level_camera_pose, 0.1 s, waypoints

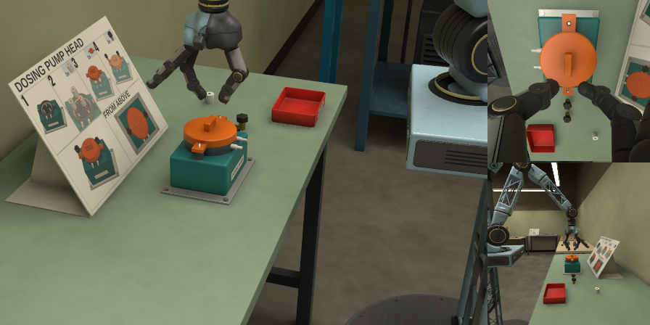R -46 660 1498, 0 100 1, -95 0 31, 26, tips 0 -26 176, 30 122 160, 0 23 178, -30 125 157. Camera 856, 1 48 88, 100 -3 0
R488665625500600501405500531026t500500500i500500500m500500500r500500500

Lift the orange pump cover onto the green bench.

R487666622500600500404500528026t500499499i500504496m500501500r500499501
